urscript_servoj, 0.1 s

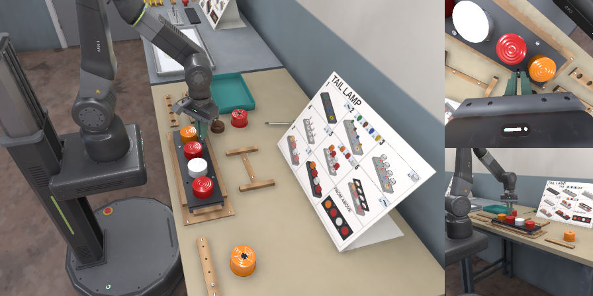R joints 8 20 114 0 46 -45, 372 -113 79, 0 0 -100, -60 80 0, 8. Torso joints 446. Base. Camera 236 -892 760, 18 70 -69, 97 -25 0
servoj([0.1479, 0.3477, 1.9899, -0.0060, 0.8016, -0.7925])
rq_move(237)
set_torso([0.446])
set_base([0.000, 0.000, 0.0000])

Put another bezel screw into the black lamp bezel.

servoj([0.1478, 0.3536, 1.9935, -0.0064, 0.7925, -0.7917])
rq_move(255)
set_base([0.000, 0.000, -0.0003])
